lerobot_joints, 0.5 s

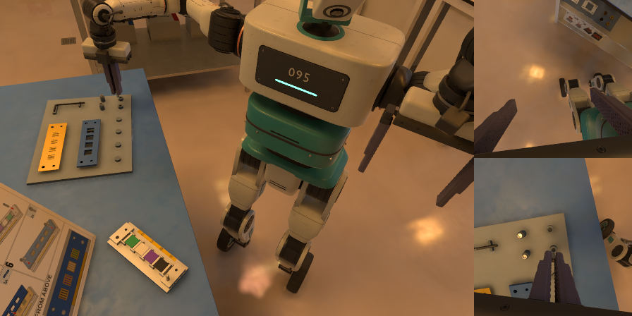R joints 104 130 -97 115 -97 97 -40, 158 -588 84, 0 -1 -100, -43 90 -1, 7. L joints -1 124 40 127 -41 94 -128, 263 264 315, 0 0 -100, 0 -100 0, 128. Torso joints 390. Base. Camera 737 162 745, -61 -30 -74, -51 86 7
{"right_j1.pos": 103.9, "right_j2.pos": 129.6, "right_j3.pos": -97.1, "right_j4.pos": 114.9, "right_j5.pos": -96.8, "right_j6.pos": 96.7, "right_j7.pos": -39.9, "right_grip.pos": 5, "left_j1.pos": -1.2, "left_j2.pos": 123.9, "left_j3.pos": 39.7, "left_j4.pos": 127.4, "left_j5.pos": -40.8, "left_j6.pos": 94.0, "left_j7.pos": -127.9, "left_grip.pos": 100, "t1.pos": 390.2, "forward.pos": 0.0, "left.pos": 0.0, "turn_left.pos": 0.0}

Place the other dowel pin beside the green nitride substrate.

{"right_j1.pos": 105.3, "right_j2.pos": 114.0, "right_j3.pos": -102.7, "right_j4.pos": 122.4, "right_j5.pos": -94.4, "right_j6.pos": 94.4, "right_j7.pos": -18.5, "right_grip.pos": 0, "left_j1.pos": -1.2, "left_j2.pos": 123.8, "left_j3.pos": 39.6, "left_j4.pos": 127.4, "left_j5.pos": -40.9, "left_j6.pos": 94.0, "left_j7.pos": -127.9, "left_grip.pos": 100, "t1.pos": 390.4, "forward.pos": -0.1, "left.pos": 0.0, "turn_left.pos": 0.0}
